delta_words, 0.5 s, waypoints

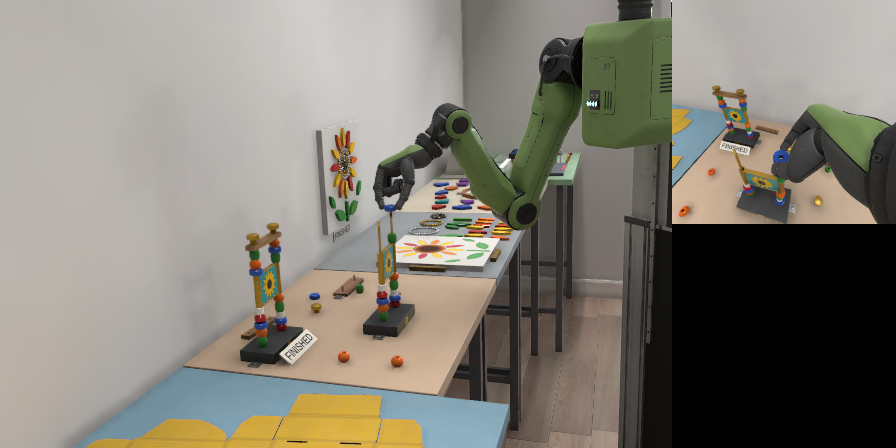R 97 301 1475, -22 86 -46, -91 -1 41, 11, tips 16 28 125, 15 65 126, 6 44 67, -10 42 60. Base. Camera 554, -1 22 97, 100 6 0

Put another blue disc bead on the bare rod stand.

R down 45 ccw 1 close 11t501506499i501495499m500501500r500500500 B500500500
